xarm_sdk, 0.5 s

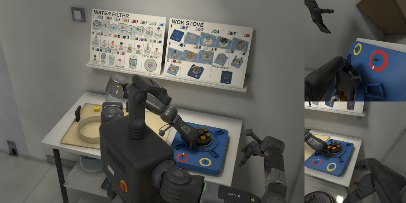R 479 -137 200, -36 36 -86, 83 55 -11, 96, tips 15 -12 123, 21 106 124, 4 106 125, -13 107 122, -28 104 102. L 447 173 70, 35 8 -93, -29 96 -3, 1, tips 16 -36 124, 17 -57 125, 6 -45 63, -10 -43 56, -22 -41 51. Base. Camera -543 -888 1309, 48 68 -56, 82 -57 0
right.set_servo_cartesian([478.8, -136.8, 199.9, -172.6, -29.4, 120.1])
right.set_gripper_position(850)
right.move_thumb(14.9, -12.0, 123.1)
right.move_index(21.1, 105.6, 124.2)
right.move_middle(4.0, 106.3, 125.3)
right.move_ring(-12.5, 106.7, 121.6)
right.move_little(-28.1, 104.4, 102.2)
left.set_servo_cartesian([446.6, 172.9, 70.5, -178.4, 21.1, -162.5])
left.set_gripper_position(5)
left.move_thumb(15.6, -35.7, 124.3)
left.move_index(17.0, -57.4, 125.0)
left.move_middle(6.4, -45.0, 62.5)
left.move_ring(-9.8, -43.2, 56.2)
left.move_little(-21.7, -41.4, 51.3)
base.move(0.0, 0.0, 0.0)

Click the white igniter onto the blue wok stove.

right.set_servo_cartesian([478.2, -136.8, 199.9, -172.7, -29.3, 120.1])
left.set_servo_cartesian([448.8, 172.9, 77.5, -178.1, 21.7, -162.3])
left.set_gripper_position(42)
left.move_thumb(15.6, -32.4, 123.8)
left.move_index(17.0, -59.6, 125.1)
left.move_middle(6.3, -45.0, 62.5)
left.move_ring(-10.0, -42.6, 55.8)
left.move_little(-20.9, -40.5, 52.0)
base.move(0.0, 0.1, 0.0)
